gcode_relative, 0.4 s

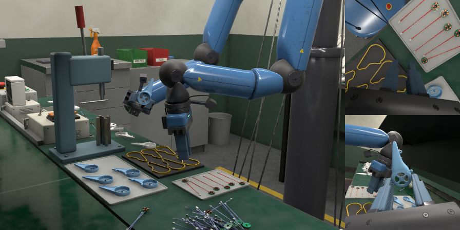R 488 -3 175, 7 97 24, 88 -17 44, 39. L 413 189 65, -16 -2 -99, 49 87 -10, 20. Base. Camera 740 1178 426, -28 -93 -24, -96 28 1

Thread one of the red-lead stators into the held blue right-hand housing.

T1 G91 G1 X0.0 Y0.0 Z0.0 A0.0 B0.0 C0.0 S29.0
T2 G91 G1 X6.7 Y29.0 Z-11.0 A18.0 B11.3 C-31.1 S20.3
